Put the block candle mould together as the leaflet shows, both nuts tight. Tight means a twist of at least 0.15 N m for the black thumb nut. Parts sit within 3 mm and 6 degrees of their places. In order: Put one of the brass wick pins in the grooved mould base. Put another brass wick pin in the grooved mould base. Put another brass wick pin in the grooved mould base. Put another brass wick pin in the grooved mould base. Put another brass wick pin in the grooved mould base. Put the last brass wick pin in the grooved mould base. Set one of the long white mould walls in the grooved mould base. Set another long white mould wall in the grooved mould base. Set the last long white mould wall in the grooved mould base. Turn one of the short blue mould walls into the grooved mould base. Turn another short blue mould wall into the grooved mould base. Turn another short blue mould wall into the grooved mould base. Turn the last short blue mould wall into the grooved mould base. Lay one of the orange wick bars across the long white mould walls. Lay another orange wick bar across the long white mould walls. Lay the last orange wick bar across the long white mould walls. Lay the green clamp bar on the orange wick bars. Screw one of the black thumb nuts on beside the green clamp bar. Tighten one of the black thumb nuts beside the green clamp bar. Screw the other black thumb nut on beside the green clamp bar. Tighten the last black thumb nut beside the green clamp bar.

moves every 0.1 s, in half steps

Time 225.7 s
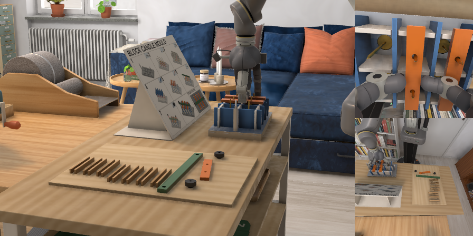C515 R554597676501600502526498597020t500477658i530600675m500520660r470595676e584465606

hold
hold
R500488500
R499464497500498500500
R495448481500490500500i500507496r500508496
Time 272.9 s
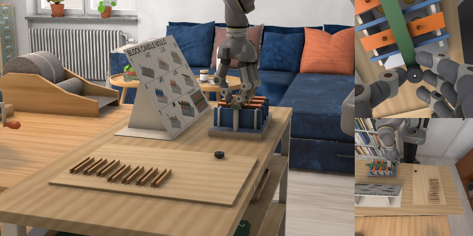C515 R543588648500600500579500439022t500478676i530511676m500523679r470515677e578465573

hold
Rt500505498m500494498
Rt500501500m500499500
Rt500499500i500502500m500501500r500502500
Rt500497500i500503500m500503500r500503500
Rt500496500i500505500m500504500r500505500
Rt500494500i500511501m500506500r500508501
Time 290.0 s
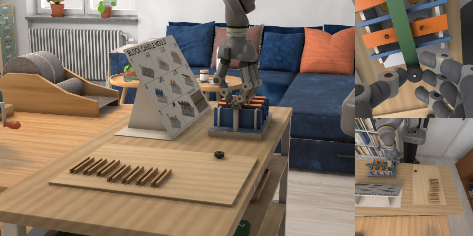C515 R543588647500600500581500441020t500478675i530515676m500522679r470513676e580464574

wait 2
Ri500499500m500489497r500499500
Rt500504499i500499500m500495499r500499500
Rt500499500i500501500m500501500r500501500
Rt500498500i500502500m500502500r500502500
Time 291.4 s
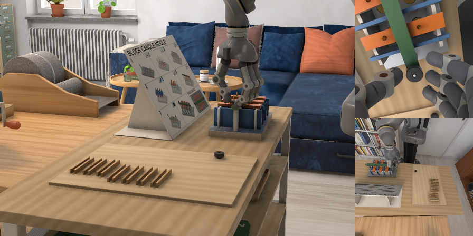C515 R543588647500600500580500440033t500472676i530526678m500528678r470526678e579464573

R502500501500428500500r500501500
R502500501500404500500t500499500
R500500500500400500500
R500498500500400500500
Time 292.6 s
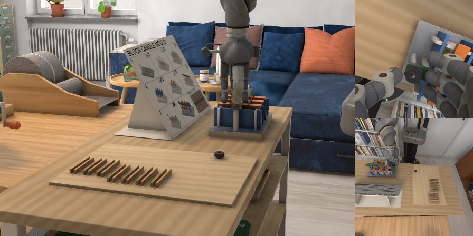C515 R544588647500600500490500599033t500471676i530526678m500528678r470527678e595456591

R500498500500402500500
R500498500500402500500
R500500500498400499500
R500500500498400499500
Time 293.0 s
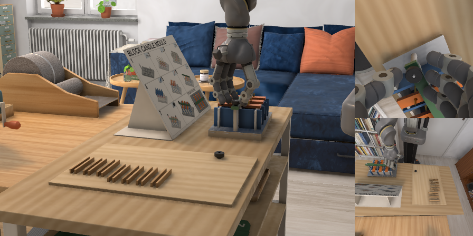C515 R544588647500600500424500564033t500471676i530526678m500528678r470527678e598455595

R500500500500400500500
R502500501500400500500
R500500500500400500500
R500500500500398500500
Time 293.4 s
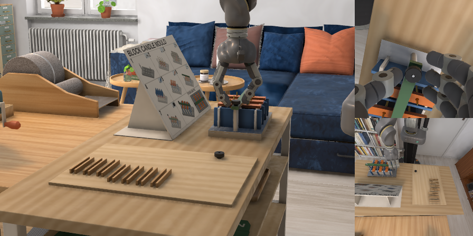C515 R544588647500600500400500502033t500471676i530526678m500528678r470527678e600455598

R500500500500400500500
R500500500500432500500
R500500500500472500500
hold
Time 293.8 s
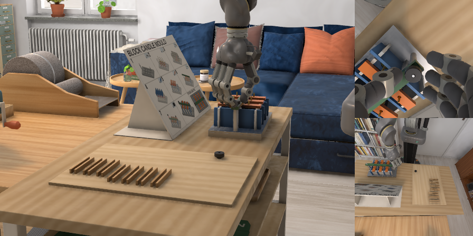C515 R544588647500600500412500452033t500471676i530526678m500528678r470527678e602454600

hold
Rt500501500i500499500m500498499r500499500
Rt500504500i500496500m500494499r500495500
Rm500494500
Rt500504500i500496500r500495500
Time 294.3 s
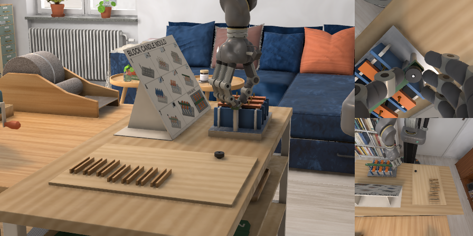C515 R544588647500600500412500452027t500473676i530524678m500523678r470524678e602454600

Rt500504500i500496500m500496500r500495500
Rt500499500i500496500m500499500r500496500
Rt500501500i500501500m500499500r500499500
Rt500512496i500496499m500493498r500495498
Rt500523491i500490497m500487496r500490496
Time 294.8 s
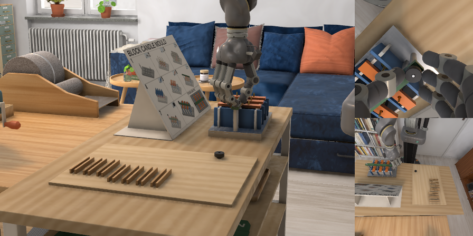C515 R544588647500600500412500453025t500474676i530521678m500522678r470519678e602454600

Rt500527488i500487495m500485494r500488495
R498500499500502500500t500523490i500491497r500492497
R497500498500532500500t500521491i500495498m500482494r500495499
R495500497500572500500t500517493i500499500r500499500
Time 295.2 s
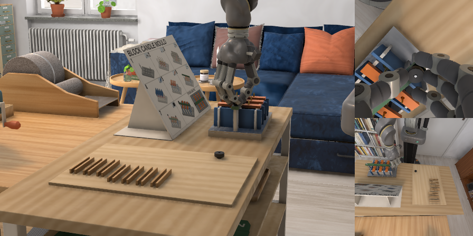C515 R544588648500600500410500456020t500480674i530509674m500523678r470508673e602454600

R495498497500596500500t500515494i500501501m500483495r500501501e485502482
R494498499500604500500t500513495i500503501r500503501
R494500499500604500500t500511496i500503502m500485496r500503502
R496500500500602500500t500511496i500503501m500486496r500503501
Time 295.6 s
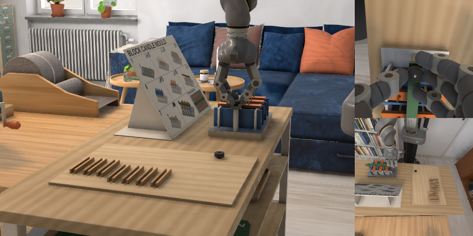C515 R544588647501600500404501527020t500479675i530510674m500523678r470509674e599455597

R496500500502602501500t500510496i500503501m500487496r500503501
R496500502502604501500t500509497
R496500502500604500500i500502501m500488497r500502501
R497500501500606500500
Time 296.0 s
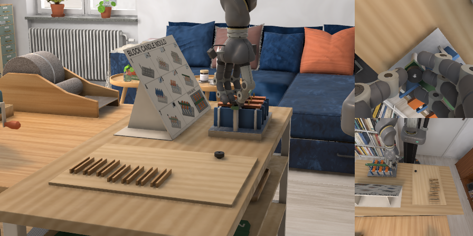C515 R544588647500600500459500591021t500478675i530513676m500522678r470512676e596455594

R497500501502608501500
R499500502502608501500
R499500502500608500500
R499500502500608500500e478508474
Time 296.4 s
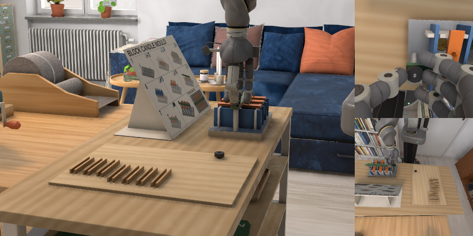C515 R544588647500600500540500592021t500478675i530514676m500523679r470513676e593456589

R499500502500606500500t500509497
R502500501500606500500
R502502501500608500500
R500502500500606500500
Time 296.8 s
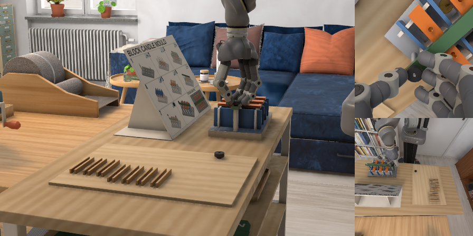C515 R544588647500600500590500543020t500479675i530514676m500522679r470513676e588458584

R500502500500606500500t500507497
R502502501500608500500t500507498m500490497
R500502500501592498500t500506498i500501500
R500502500501548498500t500507498
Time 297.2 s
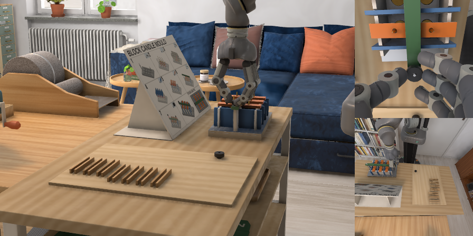C515 R543588647500600500591500458021t500478675i530514676m500522679r470513676e582462576

R502502504500514500500
hold
hold
R503502502501536498500
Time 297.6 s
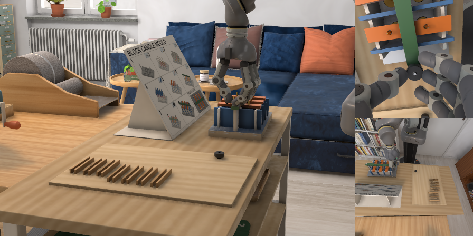C515 R543588647499600500588500452020t500479675i530515676m500522679r470513676e582462576

R504502505501568498500
R505502503501550498500
hold
hold
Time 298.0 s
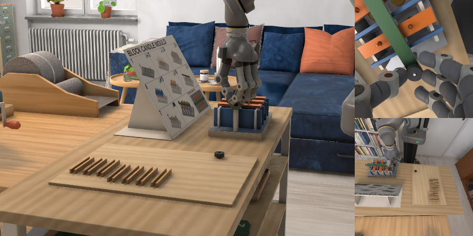C515 R543588647500600500567500426020t500479675i530515676m500522679r470513676e578465571

R502502501t500505498m500492497
Rt500502500m500497499
Rt500499500i500501500m500501500r500501500
Rt500498500i500503500m500502500r500503500
Rt500496500i500504500m500503500r500504500
Rt500495500i500505500m500504500r500505500
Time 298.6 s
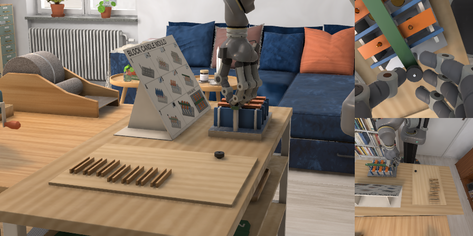C515 R544588647500600500567500426024t500477676i530517676m500524679r470515676e578466571

Rt500491500i500509501m500506499r500511501
Rt500494500i500509501m500504499r500511501
Ri500507501r500509501
Ri500504501r500505501
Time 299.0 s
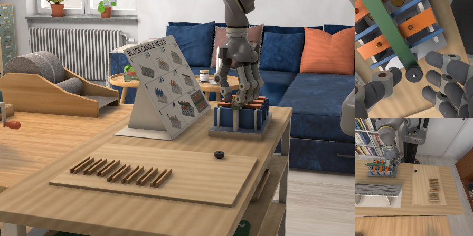C515 R544588647500600500567500426036t500470676i530526677m500529678r470526677e578466571

R500496500
R499482497i500502501
R499468490499498502500
R492472470499488502500
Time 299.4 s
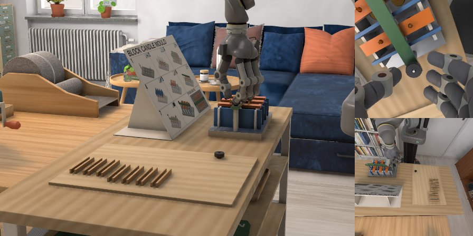C515 R543585646500600500568500427036t500469676i530528678m500529678r470528678e580464570

R486486448500478500500
R478504430501472498500r500501500
R474516421499468497500
R473522418498466499500
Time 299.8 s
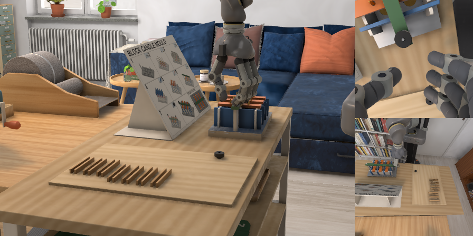C515 R539585632500600500582500442036t500469676i530528678m500529678r470528678e586461564

R474522416499466502500
R477522415499466502500
R475522414500466500500
R474524416500466500500
